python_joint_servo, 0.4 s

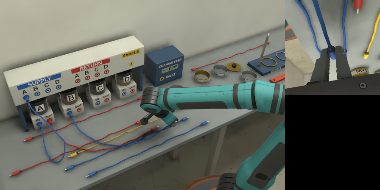R joints -47 -18 130 -25 86 129, 349 170 63, 12 -48 -87, 97 24 0, 12. Camera -466 633 1056, 69 -27 -67, -36 -93 1
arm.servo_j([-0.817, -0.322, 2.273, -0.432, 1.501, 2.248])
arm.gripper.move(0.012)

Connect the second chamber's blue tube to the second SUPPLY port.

arm.servo_j([-0.929, -0.275, 2.084, -0.476, 1.556, 2.035])
arm.gripper.move(0.000)
